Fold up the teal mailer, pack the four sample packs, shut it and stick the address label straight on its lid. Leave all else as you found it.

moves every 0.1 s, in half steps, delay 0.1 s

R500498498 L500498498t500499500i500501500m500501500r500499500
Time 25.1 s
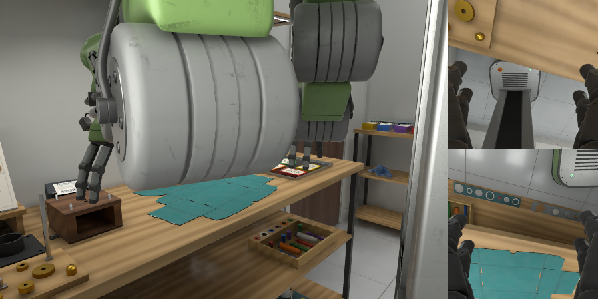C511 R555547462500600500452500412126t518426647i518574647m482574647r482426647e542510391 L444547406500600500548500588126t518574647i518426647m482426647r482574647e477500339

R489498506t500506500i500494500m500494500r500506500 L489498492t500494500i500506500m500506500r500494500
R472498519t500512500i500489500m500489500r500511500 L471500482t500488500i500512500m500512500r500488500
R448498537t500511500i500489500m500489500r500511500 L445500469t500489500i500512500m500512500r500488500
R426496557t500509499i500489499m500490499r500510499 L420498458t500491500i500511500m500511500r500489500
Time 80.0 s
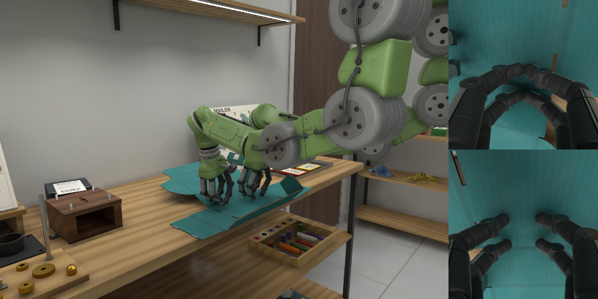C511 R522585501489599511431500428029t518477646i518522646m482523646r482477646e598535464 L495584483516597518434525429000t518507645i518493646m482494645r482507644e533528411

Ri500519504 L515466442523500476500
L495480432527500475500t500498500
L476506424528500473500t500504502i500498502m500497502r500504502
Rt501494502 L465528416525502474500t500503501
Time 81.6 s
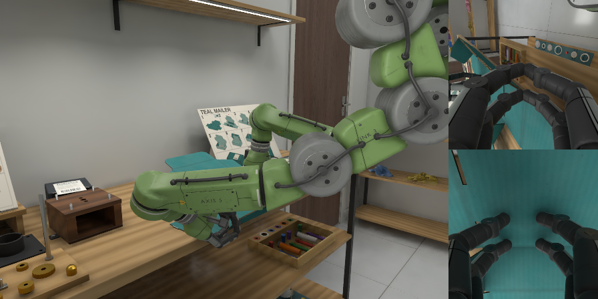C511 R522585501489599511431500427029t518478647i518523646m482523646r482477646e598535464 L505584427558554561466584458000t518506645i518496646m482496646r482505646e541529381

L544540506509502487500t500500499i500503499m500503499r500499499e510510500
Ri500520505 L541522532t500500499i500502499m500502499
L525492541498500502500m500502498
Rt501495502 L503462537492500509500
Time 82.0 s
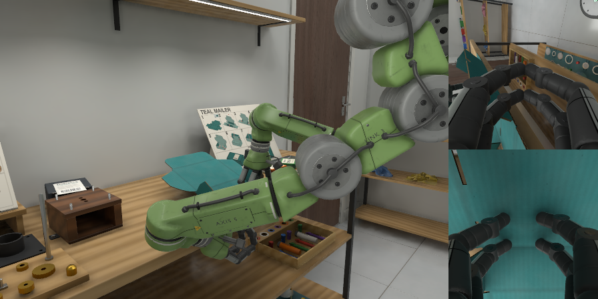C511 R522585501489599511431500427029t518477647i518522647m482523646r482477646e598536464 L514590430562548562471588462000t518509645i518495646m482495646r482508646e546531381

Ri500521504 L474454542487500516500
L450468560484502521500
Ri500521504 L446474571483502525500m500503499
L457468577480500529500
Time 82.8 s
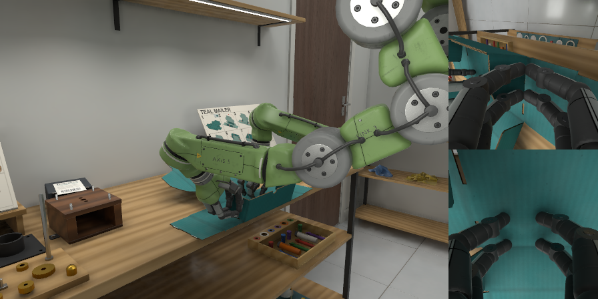C511 R522585501488599511432500427029t519477647i518522647m482523646r482477646e598536464 L504578456541579545446561442000t518509645i518496646m482494646r482507646e544528389

L535514551475498524500
Ri500522503 L540522536475498524500
L539528518475500524500
L535528500475500524500
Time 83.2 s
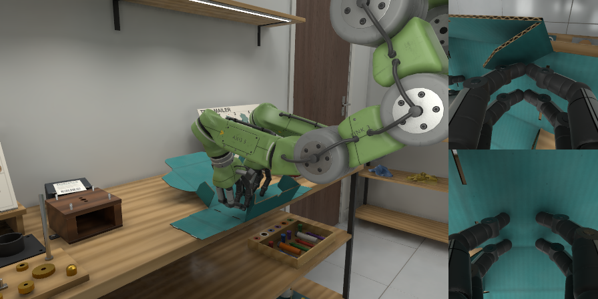C511 R522585501488599510432499427029t518478647i518523647m482523646r482477646e598536464 L512581465526592528437538432000t518509645i518496646m482494646r482507646e548528392

L522520492481500517500t500501501i500497501m500498501r500500501
L509510496
Li500498501m500500501r500499500
Lt500500501r500498500
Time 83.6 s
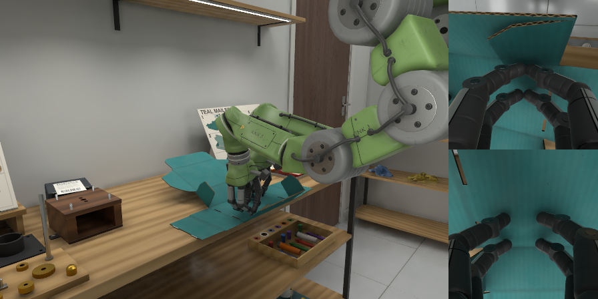C511 R522585501488599511432500427029t518478646i518523646m482523646r482477646e598536464 L515583464516597518434524429000t518509645i518495646m482493647r482508647e550528391

Lt500499501i500499501m500502500
L502508498500500500500r500498500
Lt501498501i500500501
Rt501494501 Lt501497501r500497500
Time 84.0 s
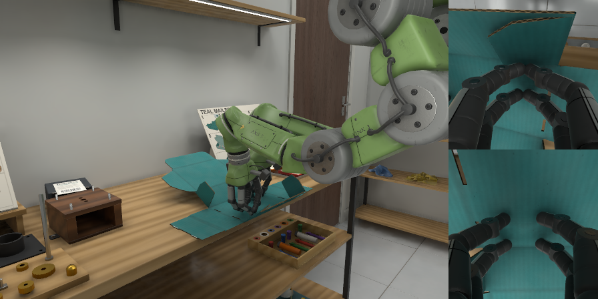C511 R522585501488599511432500427029t518478646i518523646m482523646r482477646e598536464 L515583464516597518434524429000t518508646i518495646m482493647r482507647e550528391

L488510510502500500500t501501500m500502499r500498499
Ri500522504 L468508530504500503500t500489494i500518490m500520490r500481490
R504514499 L458502551502498511500t500492495i500516492m500516492r500484492
R504496499 L466496561496498522500t500502499i500500497m500502497r500499497
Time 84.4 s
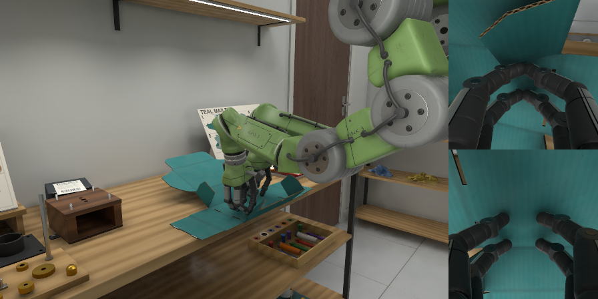C511 R522585501488599510431500427033t519475647i518524647m482523646r482477646e598536464 L510584470512597519433522429000t518507646i518496646m482495647r482506646e547529396

R502464498t500497501 L482496553494498523500t500513501i500486500m500487500r500513500
R502426498t499503500i500513502 L491494535494498519500t500515501i500481501m500483500r500517500
R506398501t499504499i500490498 L493494527494498519500
R509394504498502502500t499501499i500485497m500504500r500496500 L492496533494498523500t500506500i500491501
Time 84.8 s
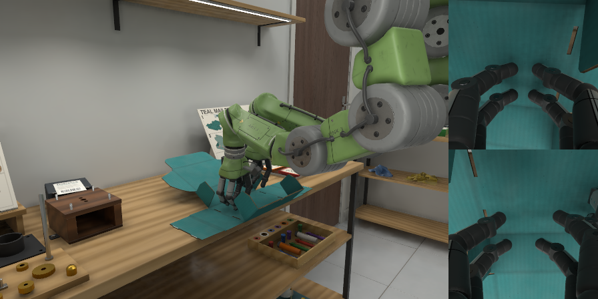C511 R522572501488599511431500427051t519475647i518541650m482523646r482477646e597532464 L506584479497599513432508427025t518521647i518480647m482481646r482520646e546528403

R517412516487516506500t500489499i500495496m500513500r500487500 L494502531494498519500
R533444531471534511500t500483500i500508498m500518500r500482500 L497512518
R545472539462544515500t500480500i500516499m500521500r500479500 L499518504
R549490540459548514500t500481500i500518500m500520500r500480500 L502518500
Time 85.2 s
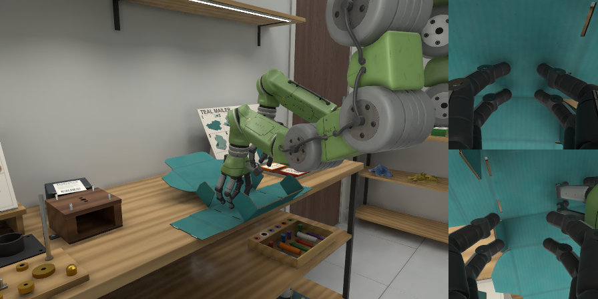C511 R528558506481598498419483444065t518459647i518540647m482539647r482461647e600524469 L504585483489599511432500427029t518523646i518478646m482478646r482523646e545528407

R550502538455548512500t500483500i500518500m500519500r500481500 L503520496
R546506537454546507500 L501522496i500498501
R542508538455544504500 L501522496500500500500i500500501m500502500r500499500
R540514538453544501500t500498500 Lt500496499i500506499m500507498r500493498
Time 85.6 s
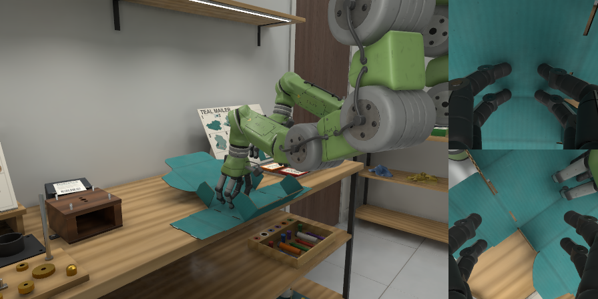C511 R538559513470592474408465484098t518443647i518557647m482557647r482443647e606521475 L505585484488599511432500427029t518524646i518479646m482478646r482523646e545528408

R536520533451544499500 Lt500493498i500511497m500512496r500488496
R531528530450542496500 Lt500491498i500512497m500512496r500488496
R523536527451538493500 Lm500507498
R518544524449536490500 Lt500495500i500502500m500501500r500499500
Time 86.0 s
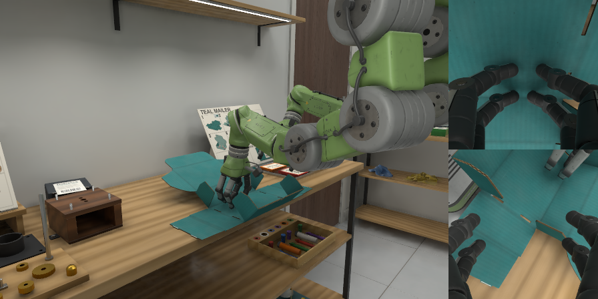C511 R544564519461579453408469525100t518442647i518558647m482558647r482442647e608518483 L504585483488599510432499427015t519520644i518489643m482490643r482511642e545528408

R514552521447534488500 Lt500503503i500488504m500487504r500512504
R513556519448532486500 Lt500504503m500487504
R510548514456528487500e494508552 Lt500504504i500489503e503506493
R506534509467520490500 Lt500503503i500490502
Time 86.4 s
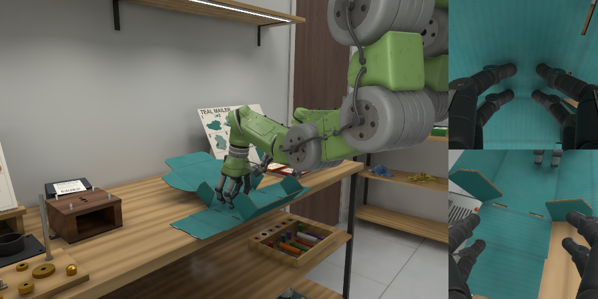C511 R547574523454561436416493554100t518442647i518558647m482558647r482442647e607517495 L504585483488599510432499427023t519522646i518483645m482478646r482521646e545528408

R503520505483510493500 Li500490502
R500508502494504497500 Lt499502502i500492502
Lt499502502i500493502
Li500493502
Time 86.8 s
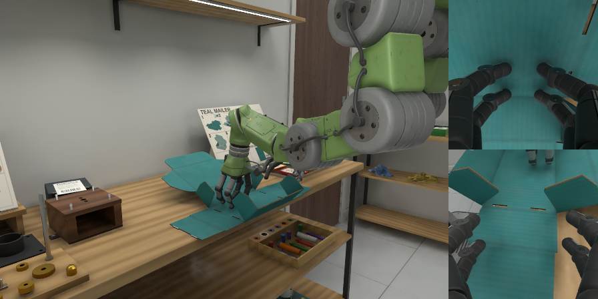C511 R547577524453557433418500558100t518442647i518558647m482558647r482442647e606517499 L504585483488599510432499427028t519522647i518478646m482477647r482522646e545527408

Li500493502
Li500493502
Lt499503501
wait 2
Li500492503
hold
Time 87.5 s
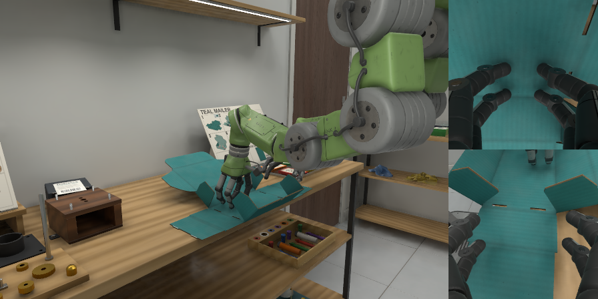C511 R547577524453557433418500558100t518442647i518558647m482558647r482442647e606517499 L504585484488599510432499427029t519523647i518478646m482477647r482522646e545527408

hold
Rt500499500
Rt500491499i500509499m500508499r500492499 Li500491503
Rt500477494i500524494m500524494r500476494
Rt500467487i500536487m500536487r500464487
Rt500468483i500535483m500535483r500465483 Lt498503501
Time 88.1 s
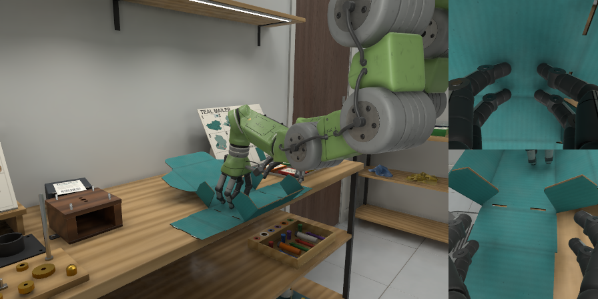C511 R547577524453557433418500558126t518420641i518579642m482579642r482421642e606517499 L504585484488599510432499427029t519523647i518478646m482477647r482522646e545527408

Rt500479486i500523486m500523486r500477486 Li500490503
Rm500511492
hold
Rt500499499 Li500489503
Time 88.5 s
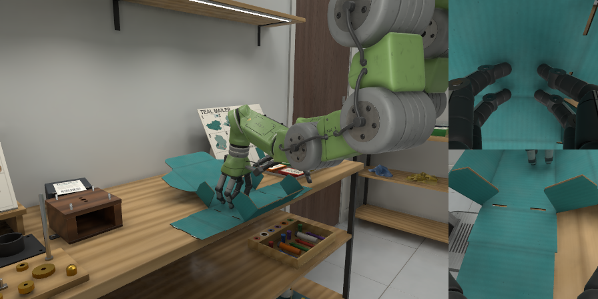C511 R547577524453557433418500558126t518399628i518602629m482601629r482399630e606517499 L505585484488599510432500427029t517523646i518478646m482477647r482522646e545527408

Lt500502501
R498504502505496497500 Lt500502502i500488504
R495508503511494494500
R493514507520490492500 Lt501502502
R490520508525486486500 Li500488503
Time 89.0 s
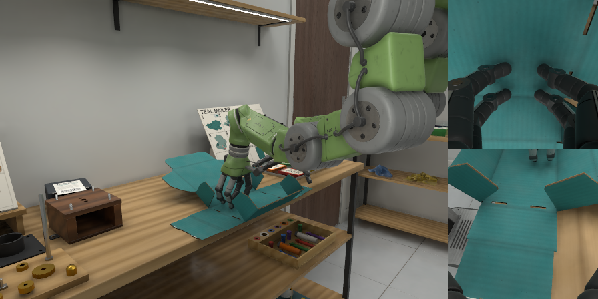C511 R547578524456562435417499555126t518399627i518602629m482602629r482399630e605518498 L504585484488599510432500427029t518523647i518478646m482477647r482522646e545527408

R490520510527484485500 Lt501502501i500487503
R488522510527484485500
R490522510528484483500
R490522510526484483500
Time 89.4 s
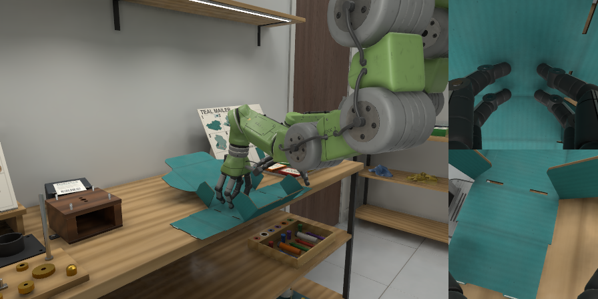C511 R545584527473580446410499543126t518399627i518602629m482602629r482399630e600519496 L504585484488599510431500427029t518523647i518478647m482477647r482522646e545527408

R488522512526482483500 Li500487503
R487520506523484484500
R478512488516490491500 Lt501502500
R472506474
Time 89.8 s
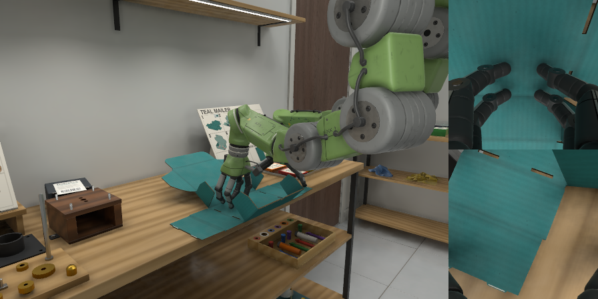C511 R543588529487589456406503534126t518399627i518602629m482602629r482399630e595520494 L504585484488599511431500427029t518523647i518478647m482477647r482522646e545527408

R482502478 Li500486503
R494500489496500501500
R505498487483502505500
R510496481469504510500
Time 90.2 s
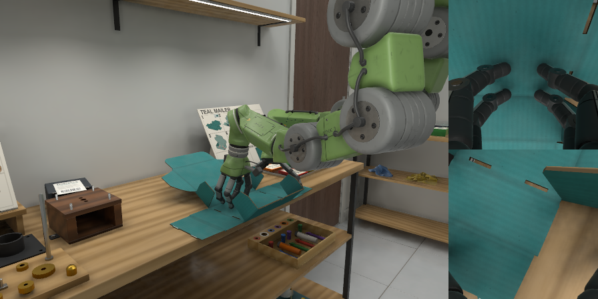C511 R540588525487588455406503533126t518399627i518602629m482602629r482399630e595520493 L504585484489599511431500427029t518523646i518478646m482477647r482522646e545528408

R511494476463504513500
R509494475465504514500 Lt501502501
R503492474471508511500e510508512 Le503506494
R499490473475512512500 Li500485503
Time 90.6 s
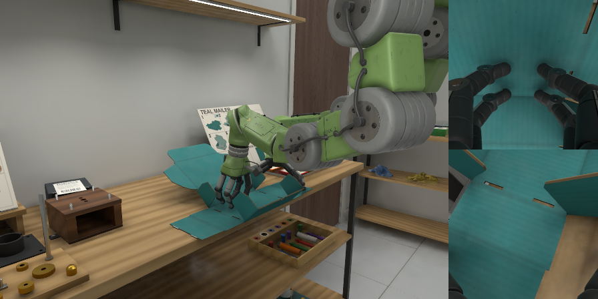C511 R541586519477573436407502536126t518399627i518603628m482602629r482399630e597519498 L504585484489599511431500427029t518523646i518478646m482477647r482522646e545527408

R495490473477512512500
R495490473479512512500e506498501 Le503518494
R493496472484512511500 Li500485504
R493504472486512511500 Lt500502502
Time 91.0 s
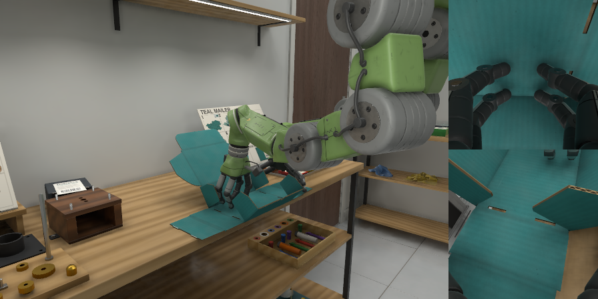C511 R540584514465560429411501545126t518399627i518603628m482602629r482399630e600520496 L504585484489599511431500427030t519523646i518477646m482477647r482522646e545528408

R493508472488512512500
R497510471492512509500t500503502m500496502r500504502
R508512469507512503500t500509507m500490506r500510506e536538440 Le503506494
R515510466518512499500t500512509m500487508r500513508
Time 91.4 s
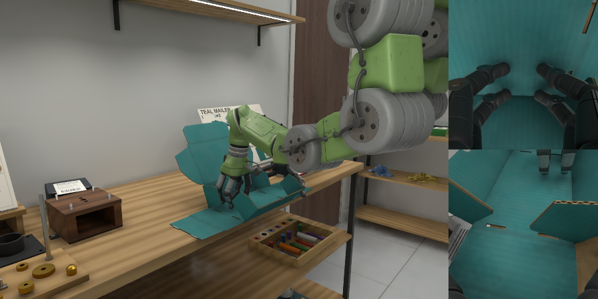C511 R539585508453553429416498554126t518401628i518603628m482599631r482402631e606526488 L504585484488599511431500427030t518522647i518477646m482477647r482522646e545528408

R509504465510514502500t500512510m500487509r500512509
R497500471495516507500t500511509m500488508r500511508 Lt500503501
R488498479482516511500t500508506m500499500r500506504
R483496484475512516500t500504502i500491507m500487507r500510505
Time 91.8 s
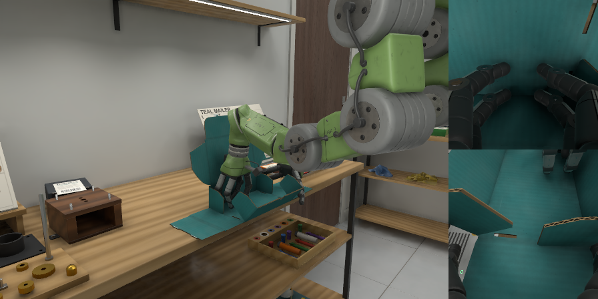C511 R540586503443553437424494564126t518414640i518603628m482591637r482416641e612530478 L504585484488599511432500427030t518523647i518477647m482477647r482522646e545528408

R482494488474506517500t500501499m500485508r500508503
R481494492475502516500t501500499m500483509 Lt500502500
R481494492475500514500i500497502m500486507
R485496495477498514500t501502501i500501500m500488506
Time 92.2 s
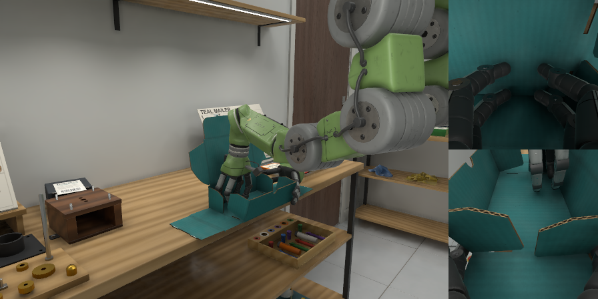C511 R537584502434533433428498569126t518414639i518597633m482587638r482423644e610531484 L504585484488599511431500427030t518524647i518478646m482477647r482522646e545528408

R487496495486498508500t500503502i500501499m500488506r500505502 Li500484504
R489498496t500504502i500495504m500489505r500509503 Lt500500501
R491498496i500491506m500489505r500512505
R490498498t500504502i500491506m500488505r500514505 Li500483504
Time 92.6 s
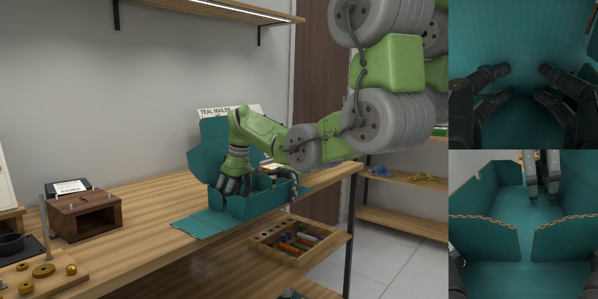C511 R535583502433524430428499569126t518416640i518596633m482585639r482421643e608530487 L504585484489599511431500427030t518524647i518478646m482477647r482522646e545528408

Rt500504502m500488506r500517506
R492498498t500504502m500487506r500519507
Rt500504501i500495503m500487506r500521507
Rt500503501i500495503m500485506r500523507 L503520494t501500500
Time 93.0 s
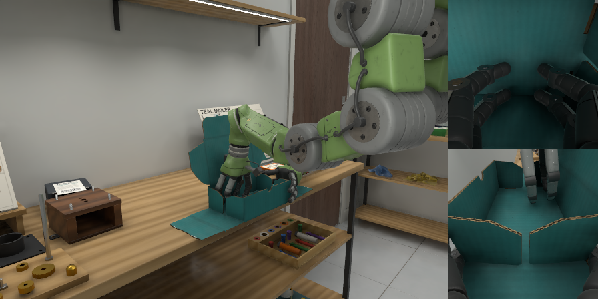C511 R535583503433524430428499569126t518420642i518591637m482583640r482422643e608530487 L504585484488599511432500427030t518524647i518477647m482477647r482522646e545528408

Rt500503501i500495503m500483506r500525507 L504502491501500496500
Rt500503501i500494503m500481507r500527507 L506478489500500490500t500499500
Rt500504502i500494504m500480508r500529508 L507442487501500484500i500487502
R499498496500500500500t500504502i500493504m500478508r500527507 L505410485501502482500t499502500i500503498m500497500r500503500
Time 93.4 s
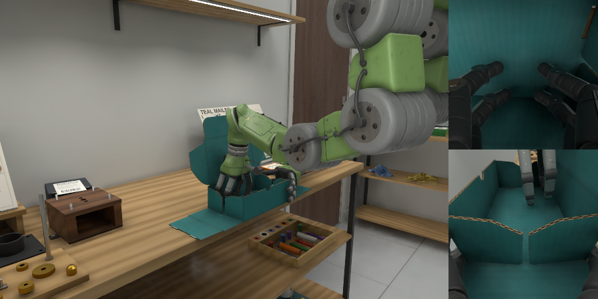C511 R534583503433524430427500569126t518423642i518589638m482582640r482424644e608530487 L505582483494599510432503427044t519523647i518463650m482477647r482522646e544525408

Rt500504502i500492505m500476508r500529507 L506398477502502478500i500510497
R503500496t500504501i500490505r500530507 L502406468505502474500t500504500i500510497m500496500r500504500
R505500497t500503501i500493504m500478508r500528507 L487436442514502470500t500504500i500505498m500496500r500504500
R505500495t500499500i500496502m500482507r500525507 L471466419524502468500i500501499
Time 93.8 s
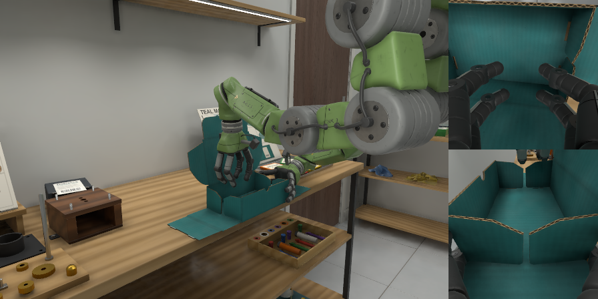C511 R534583503433524430428500569126t518424643i518588638m482582640r482424644e608530487 L506562478510598514432517428039t518526647i518471647m482474647r482526646e541517404

R508498489i500499501m500483507r500523507e500498498 L463486405528500469500t500504500i500497500m500496500r500505500e491514439
R511498486t500498499i500499500m500484506r500521506e505500493 L462492401530500469500i500497500r500503500e494518446
R510500488t500498499i500500501m500485506r500520506e506502491 L462498399530502471500t500504500i500496500m500496500r500505500e491508453
R507500493500498500500t500498499i500501500m500486506r500518506e503504496 L462502401530502471500m500497500r500503500e485496461
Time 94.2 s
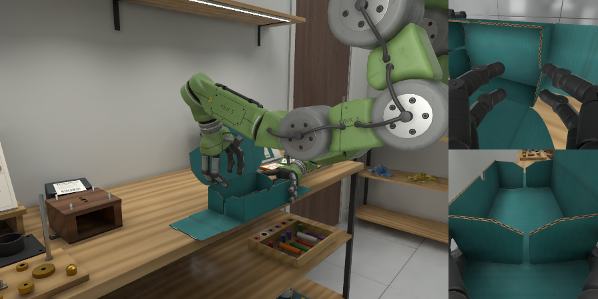C511 R536583501433524430428500569126t518422642i518590637m482583640r482424644e610530485 L499559459531589534439546435045t518531647i518470647m482470647r482530647e541519392

Rt500503501i500494504m500483507r500513504 L462516403528500473500i500498500e478496467
Rt500504502i500492505r500514504 L463530405525500474500e473502472
Rt500514505i500479510m500468510r500529507 L471542415520500479500e470506478
Rt500515505i500477510m500465510r500533508 L485530450512500490500
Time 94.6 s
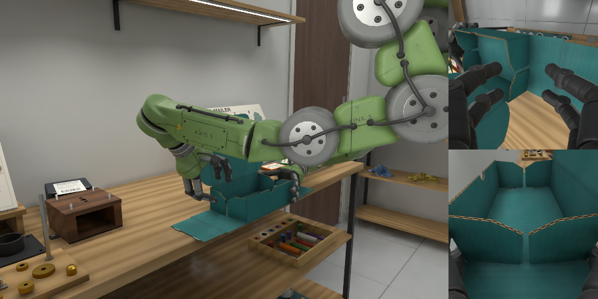C511 R537583501433524429427500568126t518423643i518588639m482582641r482423643e610530485 L491564438548571552452570448049t518533647i518467647m482467647r482533647e535519386

Rt500509503i500485507m500472509r500527507 L497510483
Rt500505502i500493504m500478508r500522506
Rt500503501i500497502m500481507r500519506
R502498498500500500500t500501501i500500501m500484506r500515505 L505492505
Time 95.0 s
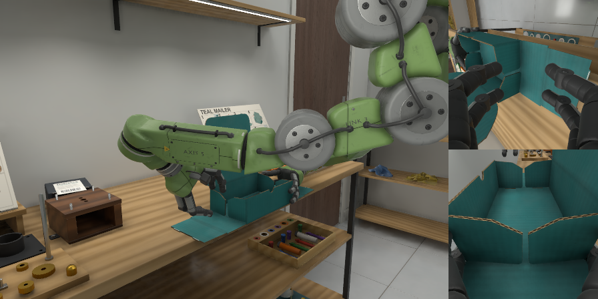C511 R537583500433524429427499568126t518424643i518587639m482582641r482423643e609530485 L490565436548570553452572449049t518533647i518467647m482467647r482533646e535520385

R504496499t500500501i500501500m500487506r500513505 L511478518495500505500
R504496499500500498500t500499500i500501499m500489505r500511504 L510482514493500503500
R504496499t500498499i500502498m500492504r500508503 L497516475503502494500
Rt500497498i500505497m500494503r500505502 L481550437515502487500
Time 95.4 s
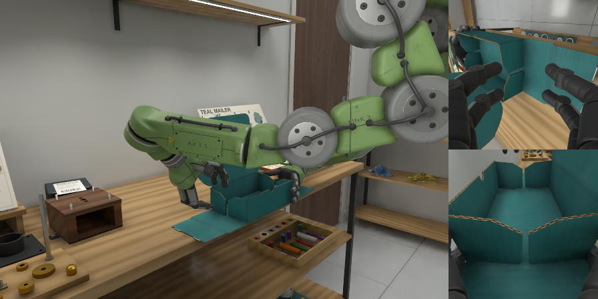C511 R537583500434524429427500568126t518421642i518590637m482583641r482423643e610530485 L491565436549571551452571448049t518533647i518467647m482467647r482533646e535519385

Rt500498499i500504498m500493503r500506503 L475564426517500485500e455506479
Rt500502501i500496503m500487505r500510504 L478562433515498487500e453500481
Rt500513505i500480510m500472509r500527507 L486550446512500490500
Rt500526507i500462515m500452509r500548507 L492532466507500495500
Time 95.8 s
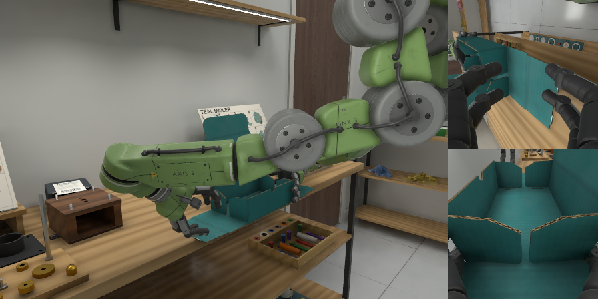C511 R537582500434524429427500568126t518420642i518592637m482582641r482421643e610530485 L486576424555559559460581457049t518533647i518467647m482467647r482533646e526519381

Rt500527507i500462513m500447508r500554506 L499512485
Rt500519505i500475510m500456509r500543507
Rt500513504i500486507m500465509r500535507 L502498498
Rt500509503i500492504m500471508r500528507
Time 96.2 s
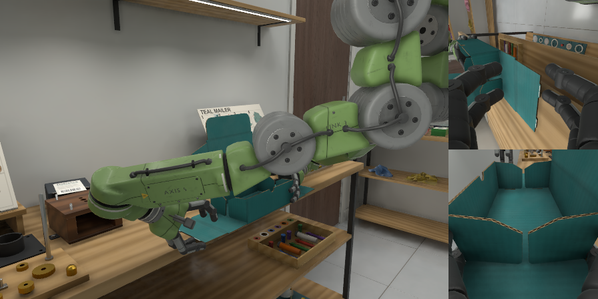C511 R537582500433524429427500568126t518425643i518584640m482580641r482424643e610530485 L486579421556557560461582458049t518533647i518467647m482467647r482533646e525520380

Rt500505502i500498502m500477508r500522507
Rt500500501i500503498m500484506r500515505
R502498498t500496499i500508496m500490505r500509504 L502498498
Rt500495498i500510494m500493504r500505503 L503498496
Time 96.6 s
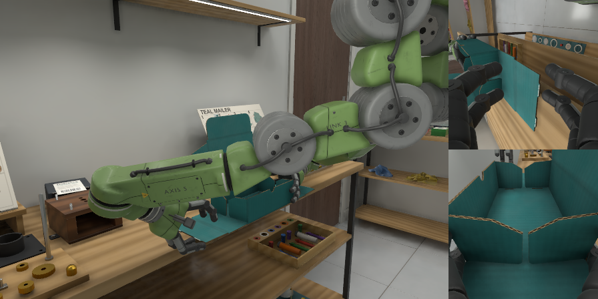C511 R537582500434524429427500568126t518422643i518590637m482582641r482423643e610530485 L486579420556558560460582458049t518533647i518467647m482467647r482533646e525520380

R504498499t500495497i500509494m500495502r500503501
Rt500498499i500500499
Rt500509504i500484509m500478508r500521507
Rt500524508i500465516m500458510r500543508
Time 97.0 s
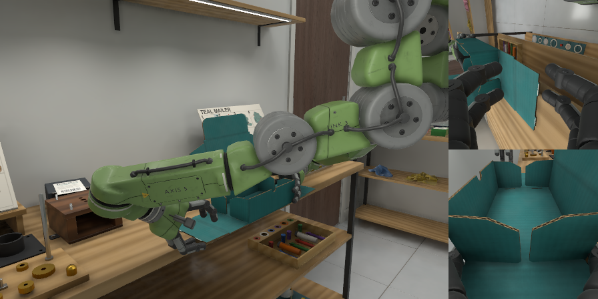C511 R537582500434524429427500568126t518419641i518593635m482583640r482421642e610530484 L486578420556558560460582458049t518533647i518467647m482467647r482533646e525520380

Rt500532508i500456516m500444508r500557506
Rt500523505i500469511m500450508r500549506
Rt500511503i500486506m500474508r500526506
Rt500500501i500501500m500498501r500502501
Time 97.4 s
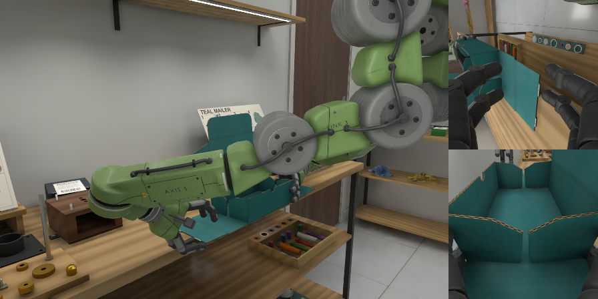C511 R537582500433524429427500568126t518425643i518584640m482581641r482423643e610530485 L486578420556558560460582458049t518533647i518467647m482467647r482533646e525520380

Rt500498499i500503499m500501499r500499500
Rt500498499i500502499m500502499r500499501
Rt500498499i500501499m500501499r500499501
Rt500497499i500502499m500502499r500499501
Rt500488493i500508495m500510495r500493496
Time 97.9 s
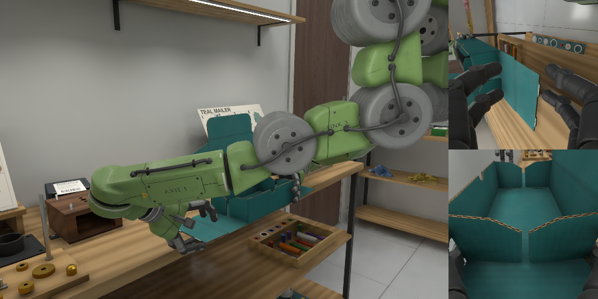C511 R537582500434524429427500568126t518420641i518589637m482585639r482419643e610530485 L486578420556558560460582458049t518533647i518467647m482467647r482533646e525520380

Rt500485490i500508494m500513492r500488491
Rt500485489i500507495m500510494r500485488
Rt500489491i500503497m500502498r500492493
Rt500495496m500498501r500498498
